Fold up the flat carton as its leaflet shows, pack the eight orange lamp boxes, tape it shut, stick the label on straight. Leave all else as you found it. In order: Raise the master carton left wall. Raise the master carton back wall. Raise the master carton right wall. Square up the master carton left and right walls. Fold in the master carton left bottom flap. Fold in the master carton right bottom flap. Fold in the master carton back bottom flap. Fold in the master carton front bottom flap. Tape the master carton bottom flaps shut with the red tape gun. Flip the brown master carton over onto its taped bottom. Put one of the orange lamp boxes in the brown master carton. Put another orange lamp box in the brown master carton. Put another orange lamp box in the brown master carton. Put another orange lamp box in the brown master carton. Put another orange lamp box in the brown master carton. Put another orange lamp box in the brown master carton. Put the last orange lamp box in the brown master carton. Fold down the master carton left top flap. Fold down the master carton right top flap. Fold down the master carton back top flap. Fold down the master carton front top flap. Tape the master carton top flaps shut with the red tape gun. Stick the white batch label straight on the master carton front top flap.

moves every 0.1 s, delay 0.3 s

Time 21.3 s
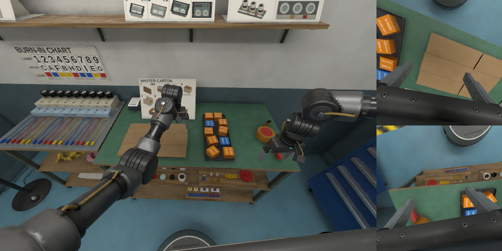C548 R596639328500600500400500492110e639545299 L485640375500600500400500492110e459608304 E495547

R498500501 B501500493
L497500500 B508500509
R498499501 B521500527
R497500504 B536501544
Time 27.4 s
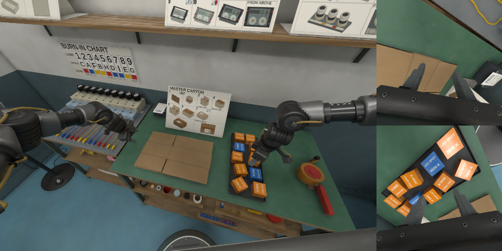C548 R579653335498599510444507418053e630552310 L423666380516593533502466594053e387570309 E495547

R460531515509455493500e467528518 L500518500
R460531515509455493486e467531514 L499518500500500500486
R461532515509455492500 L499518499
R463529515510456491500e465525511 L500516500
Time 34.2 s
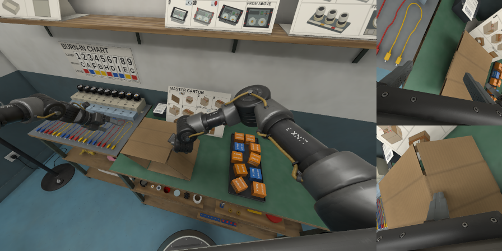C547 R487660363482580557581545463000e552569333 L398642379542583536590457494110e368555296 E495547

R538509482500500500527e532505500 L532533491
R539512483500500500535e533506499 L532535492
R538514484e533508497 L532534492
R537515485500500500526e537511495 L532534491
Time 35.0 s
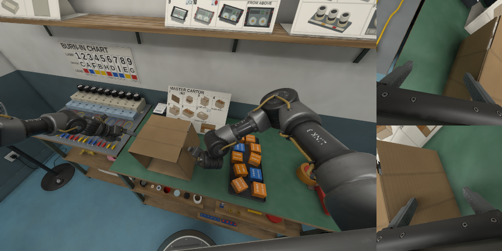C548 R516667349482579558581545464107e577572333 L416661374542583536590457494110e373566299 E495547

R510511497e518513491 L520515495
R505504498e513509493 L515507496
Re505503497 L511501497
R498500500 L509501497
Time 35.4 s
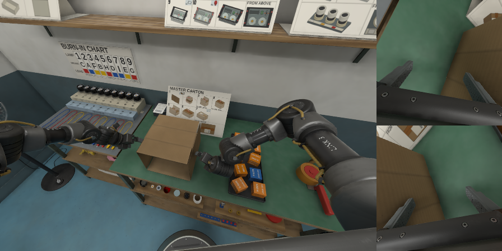C548 R525673346482579558581545464110e590580328 L427673371542583536590457494110e378574302 E495547

L505500498
hold
hold
R499494503 L502494502
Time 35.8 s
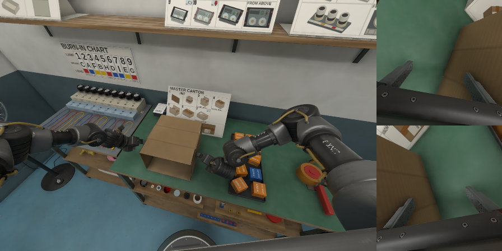C548 R527675345482579558581545464110e593582327 L433675370542583536590457494110e380576303 E495547

R500487505 L502488504
R500480507 L503480506
R501477508 L504476507
R501473509 L504473509
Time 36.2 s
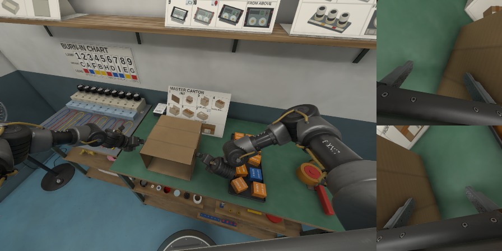C548 R527674345482579558581545464110e593582327 L433675370542583536590457494110e380575303 E495547

R501471511 L505471510
R501470511 L505470509
R502471511 L505469509
R501472510 L504471509
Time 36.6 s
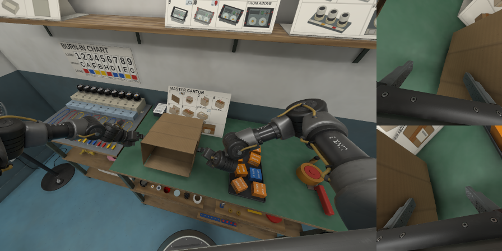C548 R527665348482579558581545463110e595576328 L434666373542583537590457494109e379570304 E495547

R501474509e498474504 L504474508
R501477508e499477503 L504477507
R501482507500499500500 L505482504500500500500
R508490508499495500500 L508489492498496500500
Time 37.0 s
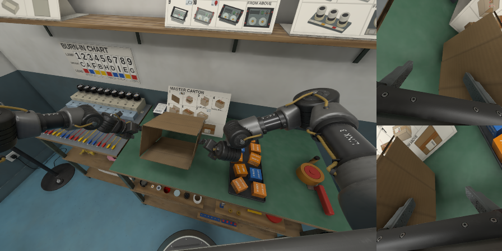C548 R529654353482579558581545463110e596567329 L435654377542583536590457494109e379563305 E495547

R516495510499491500500 L514494479495492500500e498490499
R524497514499487500500 L520496467492487501500
R528497516499484501500 L526496459490484501500
R530497519499481501500 L531496453489481500500
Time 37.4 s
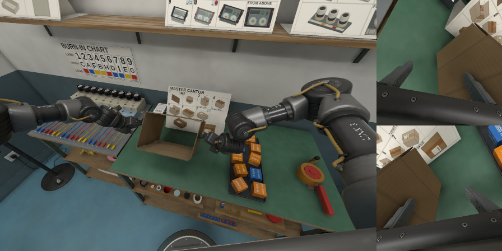C548 R531647356481580557583544465110e600561329 L436647377541584537590457497109e379558305 E495547

R530496521499478501500 L536496449488480499500
R528496523499477501500 L540496446487479498500e521491515
R527496523499476500500 L545495445486478497500
R524497521499477500500 L548495447486478497500
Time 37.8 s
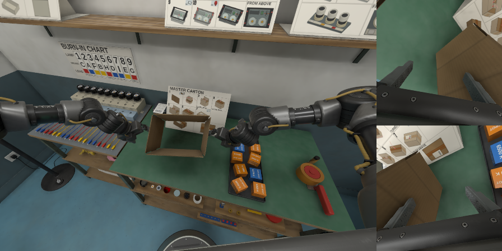C548 R541647362470581550588544482109e619561319 L444647362532589534589460522109e379555305 E495547

R521497519499478500500e501492500 L550495449487478496500
R516498517498479500500e493491506 L548496455489480495500
R512498515498481499500 L545497460490482495500
R508498511499484499500 L540497467491485495500
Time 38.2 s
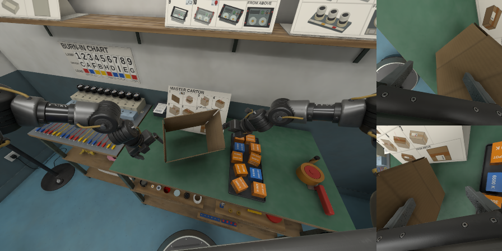C548 R553645371455582537589544510109e628559312 L461645341525593526576464555109e389552312 E495547

R505499508499488499500 L533497474493488496500
R503500503499493499500 L520498485497493497500
R500500500 L509498494
L502499500500500499500
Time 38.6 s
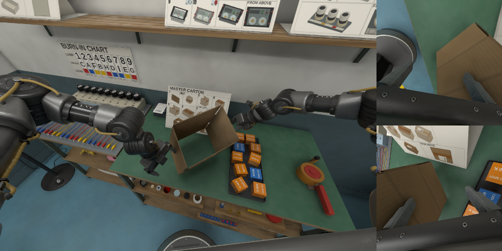C548 R558644377448582524584544530109e625556314 L477644326525595520558469575109e405553319 E495547

hold
hold
L501499501
hold
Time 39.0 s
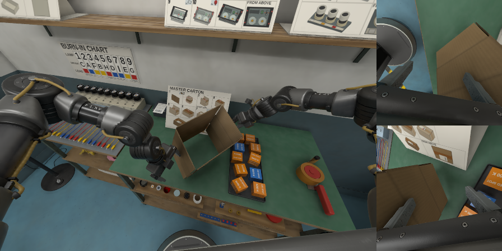C548 R560643379447582519582544537109e623555315 L483643320526595518551471581109e410553321 E495547

R501503495 L503501498
R504508489 L507505492
R505511488 L508509490
R503512491 L506510494
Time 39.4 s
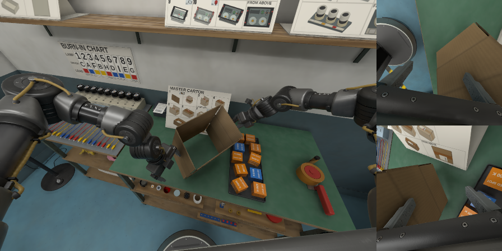C548 R560643379447583519582544537109e623555315 L483643320526595517551471581109e410553321 E495547

R500510496 L503509499
R498508498 L501507501e501503501
R492507505 L495506508
R484509516 L486507520
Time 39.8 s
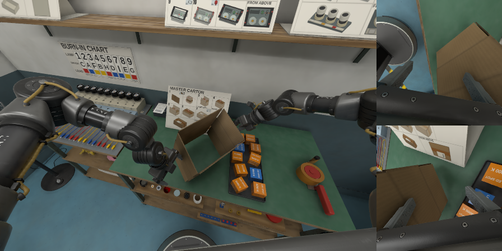C548 R562646376447583520582544537109e625557314 L485646317526595517551471581109e413556322 E495547

R477512527500496499500 L479511529500503499500
R473513534502490497500 L475514535500507499500
R475509530503486495500 L478512530501511499500
R483502518503484494500 L486505519502513498500
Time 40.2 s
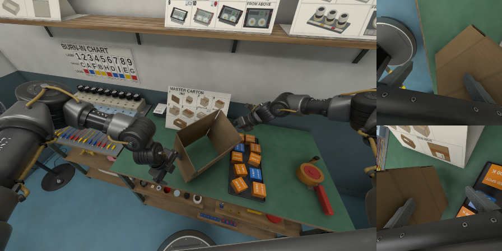C547 R560650380447582519582544537109e621560317 L483650320526595518551471581109e410559321 E495547

R490496508504484494500 L494498509502513498500
R494495503504485494500 L498497505501511499500
R494497502503487495500 L499498504501510499500
R494499502502490496500 L499500505501507499500
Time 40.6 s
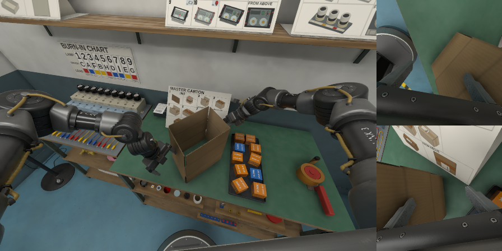C548 R553653390448584513576539552109e606562325 L476654331530594514561470573109e400562316 E495547

R495502501501494497500 L499502504501504499500
R496503500 L500502502501502499500
R500504499 L499501498
R505503502499500500500 L496500495
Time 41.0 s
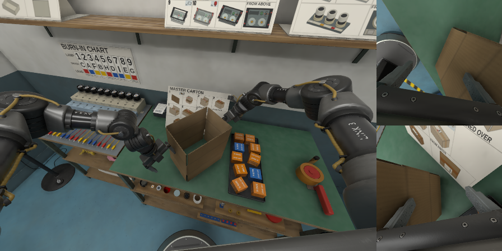C548 R550651393452587509567531567109e597559330 L474654333533594511570468564109e396562315 E495547

R510491502498503497500 L495497493497491499500e495495498
R512469500497507493500 L496493494493476498500
R513451496496510490500 L499484493490464497492
R514445493496510489500e507458495 L501474488489460497500
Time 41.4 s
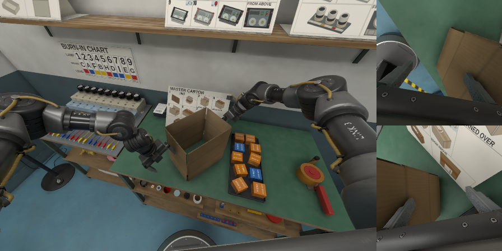C548 R551652394452587508566530569110e596560330 L473654333534593511571467562110e395562315 E495547

R514446491496511488500e503463495 L503467485489458496486
R512449490495511488500 L504466485489458495500
R503460486495508488500 L503467486489459495494
R488473478496502488500 L503466487489459495500e509471503
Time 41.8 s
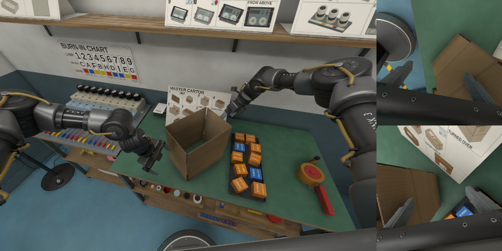C548 R556636393463593509577525559110e599546329 L472648329532594514537474589106e394559314 E495547

R473486469496497487500 L508470490489460495494e515470505
R465494463497495488500 L518479495490462494500e527478509
R460500460497494488500 L522489507493470495496
R460501460496494488500 L518496522497484498500
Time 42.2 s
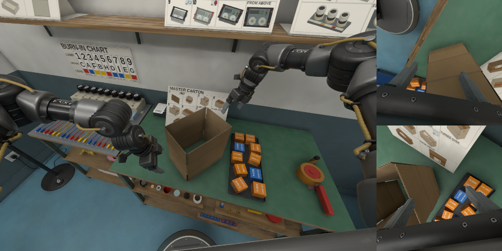C548 R557619387479598507585515550110e597533327 L473634324529594518479488597090e395549315 E495547

R468502469497495491500 L510500528
R483501485498497495500 L503500523
R495500496 L501500514
hold
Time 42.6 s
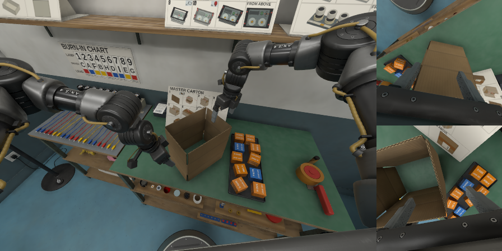C547 R544618374493600502583504555110e585527329 L480629325527594520443499582080e404543319 E495547

L502499501
R501500499
hold
hold
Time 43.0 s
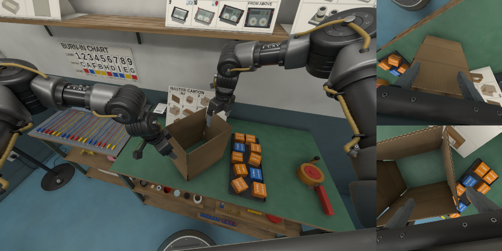C548 R538619368500600500581500558110e581526329 L482629333527594520442499581080e406544319 E495547

hold
R500500500
R500499500 L500500500
R499499500
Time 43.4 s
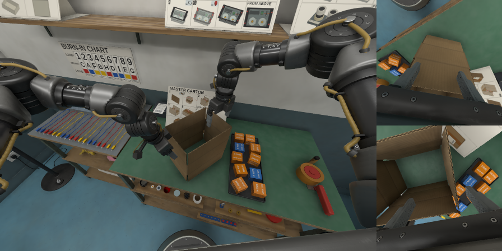C548 R537619368500600500581500558110e581526329 L482628333527594520442499581080e405544319 E495547

hold
R499500500
hold
R501502500
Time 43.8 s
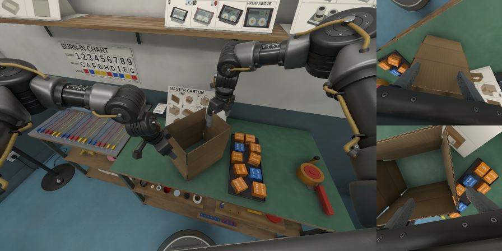C548 R537618368500600500581500558110e580526329 L482628333527594520442499581080e405544319 E495547

R501508499 L503500501
R501516498500501500500 L505499503499501499500
R501520497 L507499504
R500519496501501500500 L507499505500501499500
